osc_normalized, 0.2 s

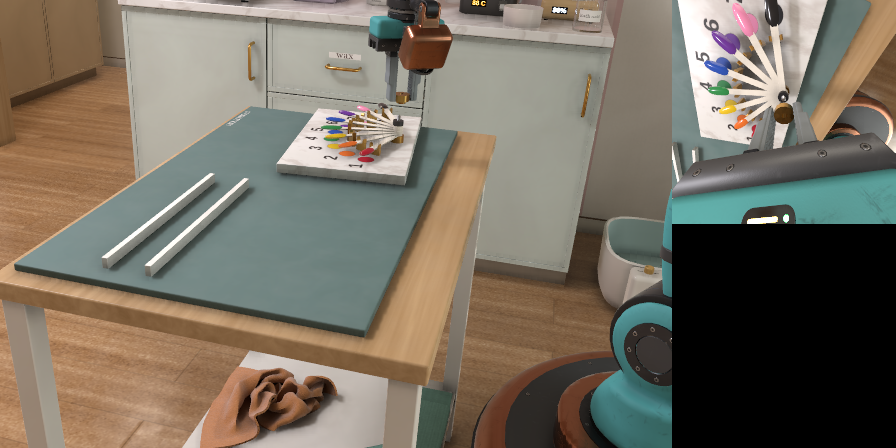R 509 -273 835, 0 0 -100, -83 -56 0, 26. Camera 254 881 1138, 27 -87 -42, -95 -31 4

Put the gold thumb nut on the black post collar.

[0.016, -0.018, -0.054, 0.000, 0.000, 0.000, 0.64]
